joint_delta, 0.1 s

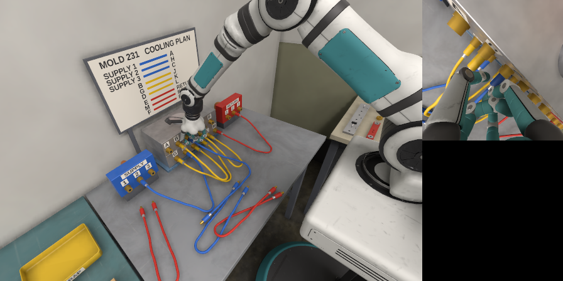R joints -5 45 91 -5 30 108, 701 50 126, 23 -3 -97, -14 -99 -1, 28, tips 0 -22 146, -15 4 119, 13 18 147, -13 18 147, 21 7 91. Torso joints 774. Base. Camera 140 459 678, 57 -53 -63, -73 -68 -9

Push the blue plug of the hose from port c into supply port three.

R500496504500500500501t500499501i498501497m500500500r499500500l500499503 B500500500
